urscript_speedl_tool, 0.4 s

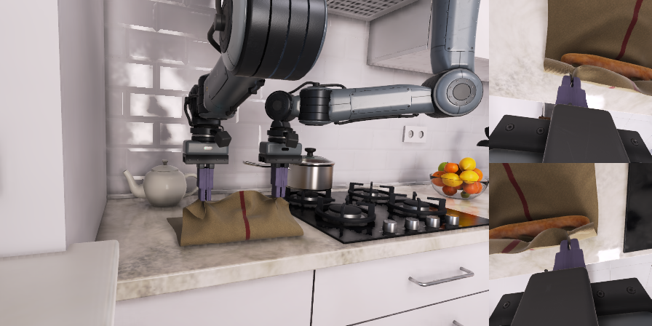R 90 153 726, 0 100 -1, 94 0 33, 3. L -85 154 666, 0 100 0, 94 0 34, 3. Base. Camera 261, 0 12 99, 100 -4 0

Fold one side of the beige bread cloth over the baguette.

speedl(in_tool([0.088, 0.003, 0.102, -0.01, 0.01, -0.02]), a=5) # right
rq_move(202) # right
speedl(in_tool([0.088, -0.001, 0.101, 0.00, -0.01, 0.00]), a=5) # left
rq_move(202) # left
set_base([0.000, 0.000, 0.000])
